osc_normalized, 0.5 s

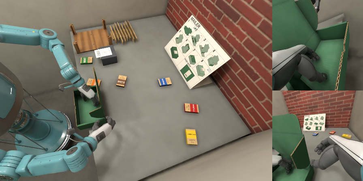R 652 -170 922, -11 73 -68, 98 20 5, 31, tips 15 24 124, 21 70 126, 4 70 125. L 554 -2 798, -7 -16 -99, -87 49 -1, 56, tips 15 -10 124, 21 -81 125, 4 -83 124. Base. Camera 757 -407 1617, 10 49 -87, 99 -11 5

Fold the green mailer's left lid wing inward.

[-0.640, -0.178, -0.051, -0.270, -0.248, 0.222, 0.08, -0.002, -0.048, 0.001, -0.001, 0.042, 0.000, 0.000, 0.044, 0.005, -0.023, 0.100, 0.615, -0.065, -0.006, 0.051, -0.04, -0.001, -0.019, -0.002, 0.000, 0.014, 0.000, 0.001, 0.010, -0.001, 0.000, 0.000, 0.000]
